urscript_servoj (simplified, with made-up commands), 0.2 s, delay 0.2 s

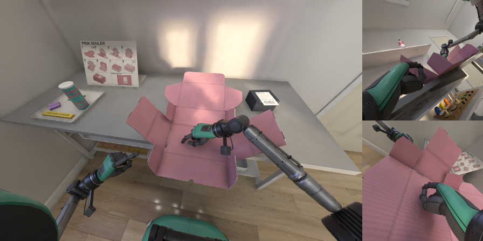R joints 41 30 -47 103 66 -64 -33, 455 10 782, 2 12 -99, 21 97 13, 0, tips 33 78 94, 29 110 121, 5 40 64, -9 37 59, -22 38 54. L joints -23 15 24 95 137 -78 -114, 339 265 773, 62 -69 -37, -25 28 -93, 0, tips 33 -78 95, 29 -110 121, 5 -40 64, -10 -37 59, -22 -38 55. Torso joints 215. Base. Head 10 38. Camera 152 15 1264, 67 14 -73, 17 -98 -3
right: servoj([0.7090, 0.5167, -0.8216, 1.7893, 1.1501, -1.1117, -0.5676])
right: rq_move(255)
right: set_thumb([0.033, 0.078, 0.094])
right: set_index([0.029, 0.110, 0.121])
right: set_middle([0.005, 0.040, 0.064])
right: set_ring([-0.009, 0.037, 0.059])
right: set_little([-0.022, 0.038, 0.054])
left: servoj([-0.3974, 0.2643, 0.4167, 1.6535, 2.3935, -1.3553, -1.9911])
left: rq_move(255)
left: set_thumb([0.033, -0.078, 0.095])
left: set_index([0.029, -0.110, 0.121])
left: set_middle([0.005, -0.040, 0.064])
left: set_ring([-0.010, -0.037, 0.059])
left: set_little([-0.022, -0.038, 0.055])
set_torso([0.215])
set_base([0.000, 0.000, 0.0000])
set_head([0.1758, 0.6622])

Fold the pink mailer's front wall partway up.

right: servoj([0.7128, 0.5146, -0.8278, 1.7854, 1.1416, -1.1187, -0.5636])
right: set_thumb([0.033, 0.078, 0.095])
right: set_index([0.028, 0.107, 0.122])
right: set_little([-0.021, 0.038, 0.054])
left: servoj([-0.2511, 0.1766, 0.2637, 1.3049, 2.3735, -1.5611, -2.2402])
left: set_ring([-0.010, -0.038, 0.059])
left: set_little([-0.022, -0.037, 0.055])
